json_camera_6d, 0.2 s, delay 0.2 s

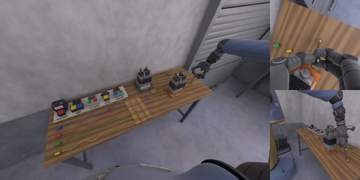R 607 -148 1009, -4 43 90, 71 65 -28, 0, tips 0 -10 158, 15 6 160, -15 9 159. Base. Head -4 47. Camera 794, -1 -67 -74
{"arm": {"position": [0.607, -0.148, 1.009], "rotation": [0.706, -0.625, 0.333, 0.707, 0.649, -0.280], "gripper": 0.000, "thumb": [0.000, -0.010, 0.158], "index": [0.015, 0.006, 0.160], "middle": [-0.015, 0.009, 0.159]}, "base": [0.000, 0.000, 0.000], "head": [-0.063, 0.829]}

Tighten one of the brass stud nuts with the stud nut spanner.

{"arm": {"position": [0.606, -0.112, 1.001], "rotation": [0.702, -0.694, 0.161, 0.711, 0.698, -0.091], "gripper": 0.000, "thumb": [0.000, -0.006, 0.155], "index": [0.015, 0.007, 0.160], "middle": [-0.015, -0.001, 0.152]}, "base": [0.000, 0.000, 0.000], "head": [-0.060, 0.828]}
